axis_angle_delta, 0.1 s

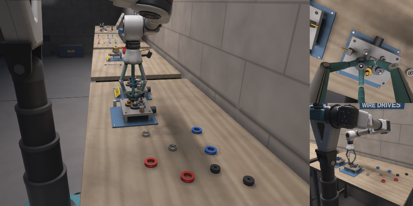R 371 124 904, 0 0 -100, -6 -100 0, 16, tips 0 -15 198, 12 7 199, -12 7 199. Base. Camera 308 -872 1281, 15 91 -38, 99 -15 2

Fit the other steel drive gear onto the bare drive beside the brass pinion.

position: 0.0 0.0 -0.7; rotation: 0.66 -0.74 0.15 0.1; gripper: 0.2; thumb: 0.0 0.9 -0.3; index: -1.3 -0.8 -0.5; middle: 1.3 -0.7 -0.5
base: 0.0 0.0 0.0
